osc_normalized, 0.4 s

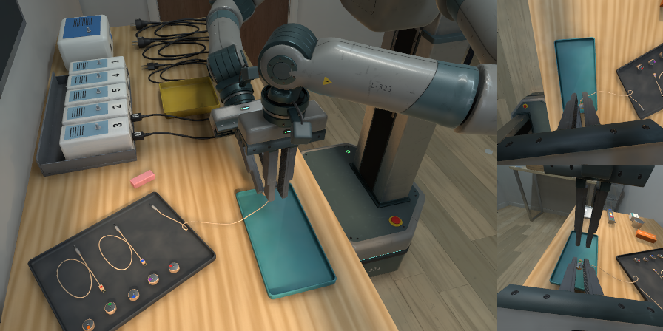R 507 453 60, -8 83 -55, 100 9 0, 15. L 503 502 92, 2 0 -100, 100 7 2, 14. Camera 673 958 605, -19 -71 -68, -97 26 0

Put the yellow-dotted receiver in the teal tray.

[-0.051, 0.006, -0.133, -0.015, 0.005, 0.000, 0.99, -0.025, 0.261, 0.363, 0.000, 0.000, 0.000, 0.78]
